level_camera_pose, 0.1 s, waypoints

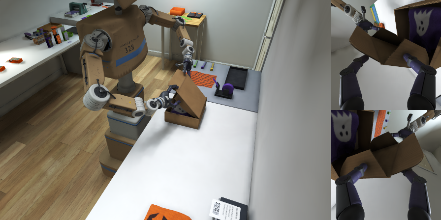R 71 729 1012, 62 18 77, -16 -93 34, 70, tips 0 -53 146, 0 33 147. L 139 728 1192, -10 27 -96, 31 92 22, 83, tips 0 50 145, 0 -49 147. Base. Camera 947, 0 64 76, 100 0 0
R518682503562518577484407534070t500500500i500500500 L535682548490527404531592522083t500500500i500500500 B500500500

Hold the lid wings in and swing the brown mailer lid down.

R517685504562517577483408535055t500502500i500497500 L532684549490526404532592521082t500498501
